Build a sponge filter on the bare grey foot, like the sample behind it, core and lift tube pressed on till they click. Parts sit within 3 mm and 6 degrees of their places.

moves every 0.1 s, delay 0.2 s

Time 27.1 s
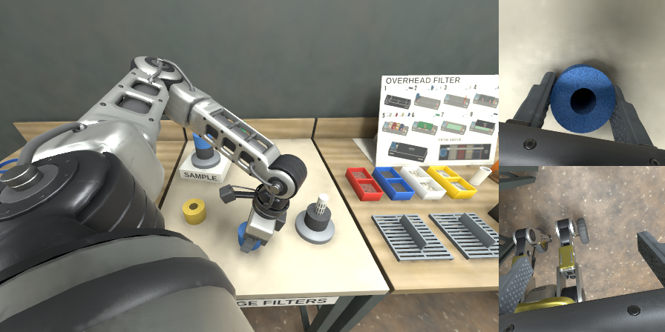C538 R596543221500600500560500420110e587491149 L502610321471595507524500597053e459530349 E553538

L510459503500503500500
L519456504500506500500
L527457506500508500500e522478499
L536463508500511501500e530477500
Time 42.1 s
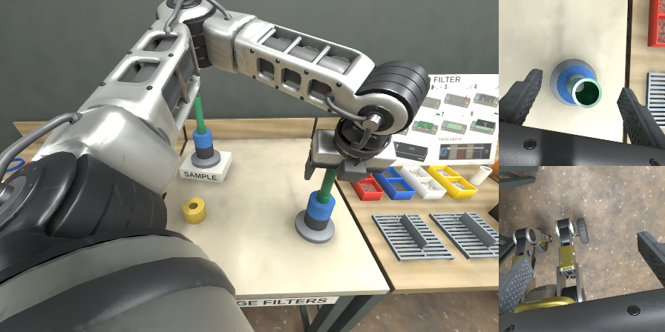C538 R596542221500600500560500420110e587491149 L543569329506590543599500486080e480509345 E553538

L494492460
L494498464e521485488
L496500474
L498500484
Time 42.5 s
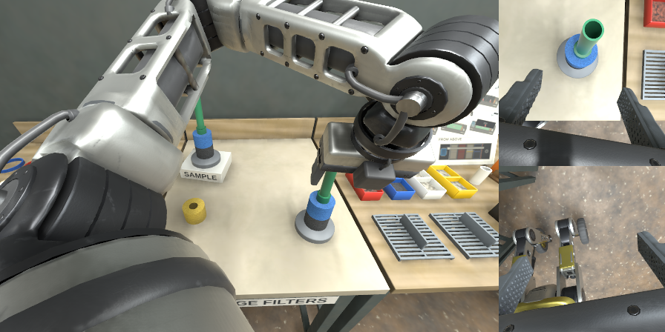C538 R596542221500600500560500420110e587491149 L541561314507590543599500486080e487502340 E553538

L499501493
hold
L500500500
hold
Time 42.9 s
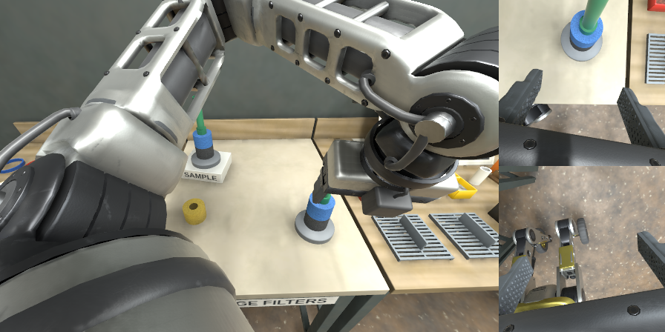C538 R596543221500600500560500420110e587491149 L540561306506590543599500486080e492499337 E553538

hold
hold
hold
hold
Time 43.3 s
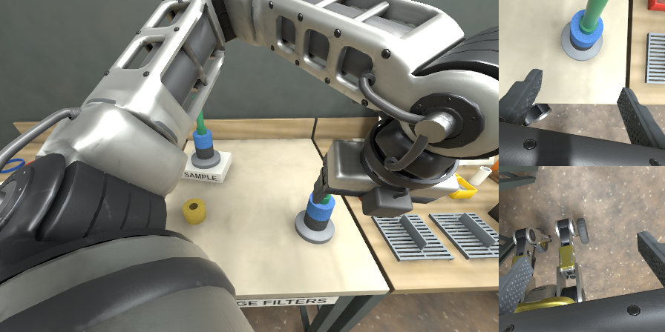C538 R596543221500600500560500420110e587491149 L540561306506590543599500486080e492499337 E553538

hold
hold
hold
hold
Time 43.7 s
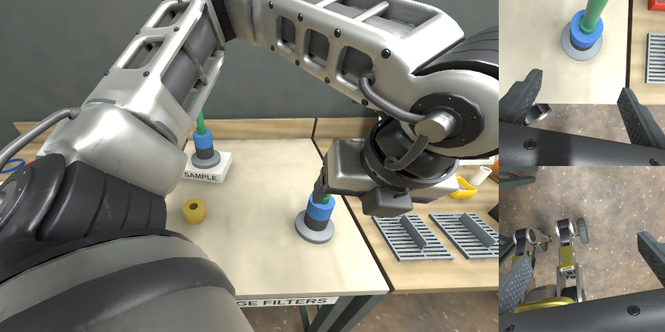C538 R596542221500600500560500420110e587491149 L540561306506590543599500486080e492499337 E553538

done
